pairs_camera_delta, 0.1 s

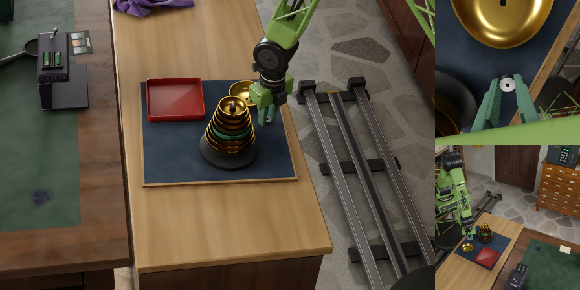R 128 -60 1892, -4 70 72, 77 -43 46, 24. Camera 1332, 5 -69 -72

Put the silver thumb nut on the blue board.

position x=+0 y=+4 z=+4 rotation rx=+0.1 ry=-0.1 rz=+0.1 grip=-3
